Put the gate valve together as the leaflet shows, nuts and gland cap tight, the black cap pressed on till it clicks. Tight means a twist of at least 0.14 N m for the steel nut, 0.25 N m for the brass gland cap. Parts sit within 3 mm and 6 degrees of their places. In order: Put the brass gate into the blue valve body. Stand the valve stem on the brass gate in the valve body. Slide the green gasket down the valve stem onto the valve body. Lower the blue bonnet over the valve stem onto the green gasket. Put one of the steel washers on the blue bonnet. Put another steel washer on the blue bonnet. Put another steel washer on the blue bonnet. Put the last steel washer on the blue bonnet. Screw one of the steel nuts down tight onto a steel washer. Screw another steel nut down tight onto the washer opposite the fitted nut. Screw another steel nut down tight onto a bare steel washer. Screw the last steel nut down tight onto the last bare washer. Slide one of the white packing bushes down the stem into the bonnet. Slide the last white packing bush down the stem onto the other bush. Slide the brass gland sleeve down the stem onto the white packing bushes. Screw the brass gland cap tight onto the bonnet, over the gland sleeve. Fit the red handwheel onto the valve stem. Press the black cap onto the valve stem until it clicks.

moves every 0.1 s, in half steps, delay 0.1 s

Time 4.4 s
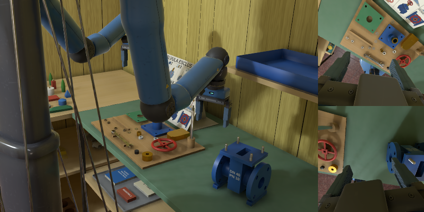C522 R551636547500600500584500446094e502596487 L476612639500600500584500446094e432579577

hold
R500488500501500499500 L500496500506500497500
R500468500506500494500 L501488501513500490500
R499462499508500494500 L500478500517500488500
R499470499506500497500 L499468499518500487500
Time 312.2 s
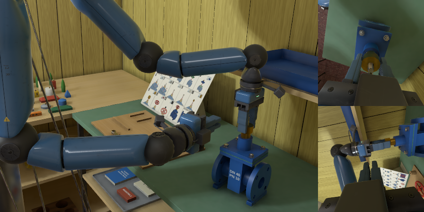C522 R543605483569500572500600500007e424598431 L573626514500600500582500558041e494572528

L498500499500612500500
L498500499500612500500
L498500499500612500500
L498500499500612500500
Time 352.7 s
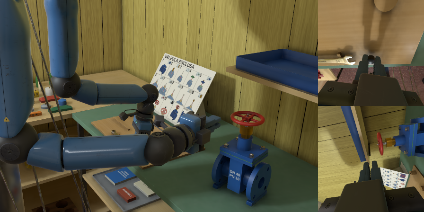C522 R543605483569500572500600500007e424598431 L483675570480598493530500405017e426598537

L564412459501524496500
L575412453500528498500
L580414449501532496500
L584416450503534487500
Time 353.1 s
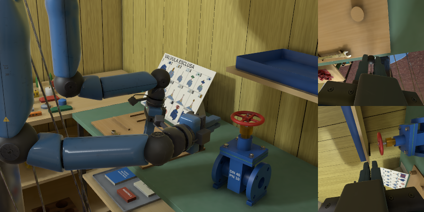C522 R543605483569500572500600500007e424598431 L498654561482598499511501401017e433598540

L588418449503534481500
L588416447504536474500
L588416447505536472500
L588418447505536472500
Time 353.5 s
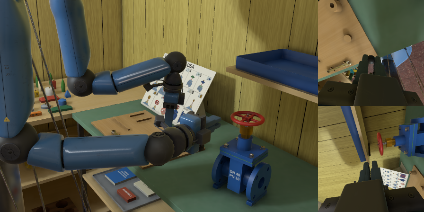C522 R543605483569500572500600500007e424598431 L515638551495600505488504401017e440598541

L590418447506536474500
L590418447507536478500
L592424446506536482500
L593434442505534488500
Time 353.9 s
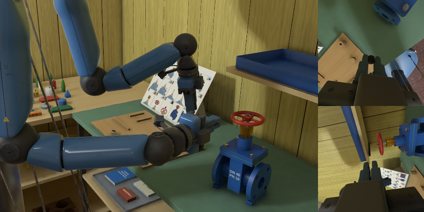C522 R543605483569500572500600500007e424598431 L534620539516598508463514408017e452596539

L596446437505532497500
L599460434507530504500
L596478437507528513500
L584496442508524523500
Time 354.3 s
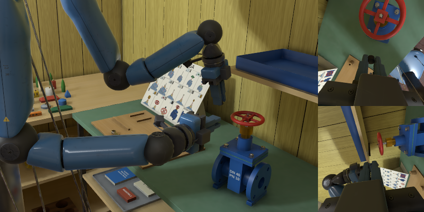C522 R543605483569500572500600500007e424598431 L555608526521597508442519421017e473588533

L567506453508520531500
L545510466507514535500
L528508479506508533500
L516506488504504526500
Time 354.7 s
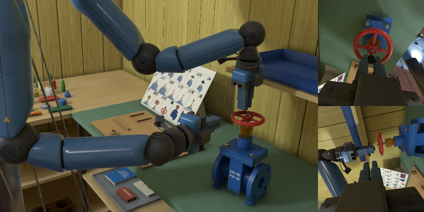C522 R543605483569500572500600500007e424598431 L571608515500599512427508432017e495571525

L507502494502502516500
hold
L498500500
hold
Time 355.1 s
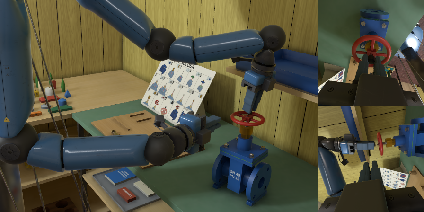C522 R543605483569500572500600500007e424598431 L573609513487598514425500434017e503561523

hold
L498502500
L497504503
L495506503
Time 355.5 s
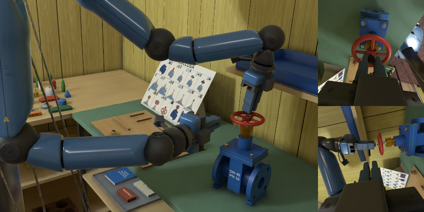C522 R543605483569500572500600500007e424598431 L573609513487598514425500434017e503562523

L497508503
L498510500
L500510500
L500512500
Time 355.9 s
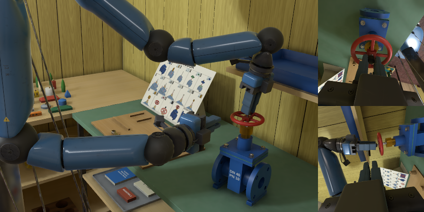C522 R543605483569500572500600500007e424598431 L572611514487598514425500434017e502562523

L500510500
L500510500
L498514500
L498516500
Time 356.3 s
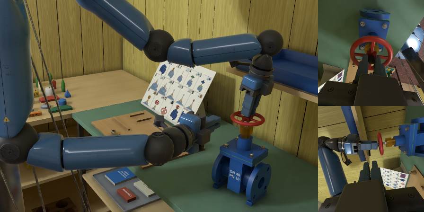C522 R543605483569500572500600500007e424598431 L572613514488598514425500434017e502562523

hold
hold
L498508500
L498502500500500502513
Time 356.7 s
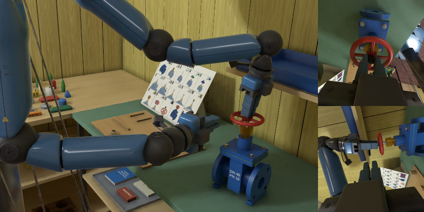C522 R543605483569500572501600500007e424598431 L572613514488598514425500434017e502562523

hold
hold
hold
hold
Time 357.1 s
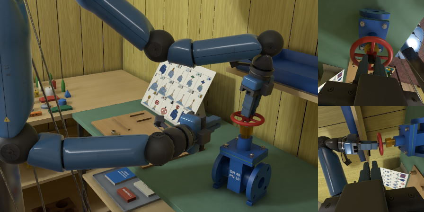C522 R543605483569500572500600500007e424598431 L572613514487598514425500434018e502562523

hold
L502496500499500496500
L504484499497500486500
L504470501496500474500
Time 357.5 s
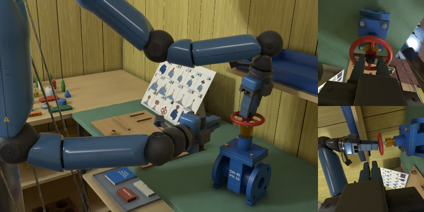C522 R543605483569500572500600500007e424598431 L572613514488598514425501434030e502563523

L488458509496500468500
L466454521496500466500
L444464532498500466500
L426480543498500467500
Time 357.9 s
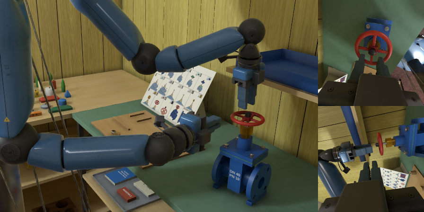C522 R543605483569500572500600500007e424598431 L568604516514598510427517434030e486579528

L415490548499500471500
L412496551501500477500
L419500547502498483500
L431502538501498489500
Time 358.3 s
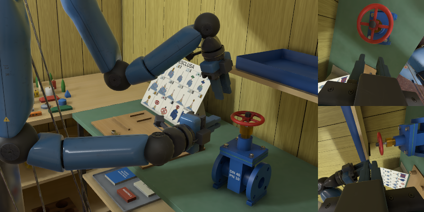C522 R543605483569500572500600500007e424598431 L550602527534594510432531433030e463592534

L449502527501500498500
L467504518501500504500
L482504511501500506500
hold
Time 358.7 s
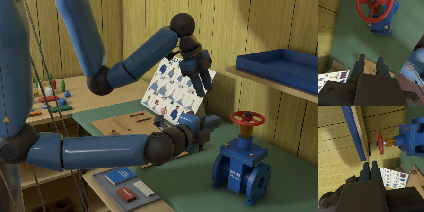C522 R543605483569500572500600500007e424598431 L540602532535593510433533433030e456595536

hold
hold
hold
hold
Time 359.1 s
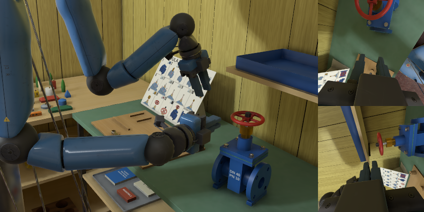C522 R543605483569500572500600500007e424598431 L540602532534593511433533434030e456595536

hold
hold
hold
hold
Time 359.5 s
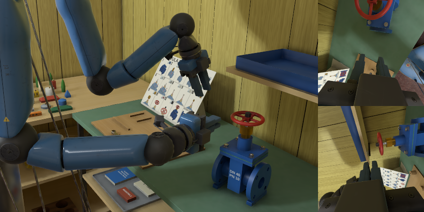C522 R543605483569500572500600500007e424598431 L540602532534593511433532434030e456595536

hold
hold
hold
hold
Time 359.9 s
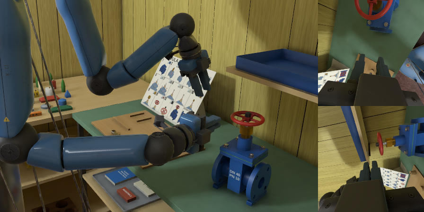C522 R543605483569500572500600500007e424598431 L540602532534593511433532434030e456595536

done
